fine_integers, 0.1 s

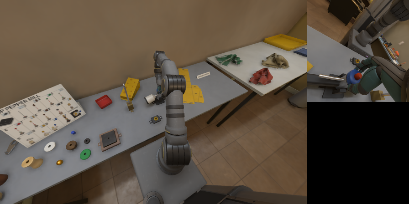R 451 -141 123, 0 0 -100, -87 50 0, 37, tips 12 14 105, 20 63 106, 5 64 106. Base. Head -26 52. Camera 7 125 638, 56 -27 -79, -44 -90 0
45089,-14074,12337,15774,-27158,-41,3687,1167,1399,10458,2013,6325,10559,479,6366,10584,0,0,0,-4548,9035

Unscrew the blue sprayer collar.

45090,-14062,12303,13472,-28373,-40,3968,1167,1199,10458,2013,6525,10559,479,6566,10584,-4,-4,1,-4524,9039
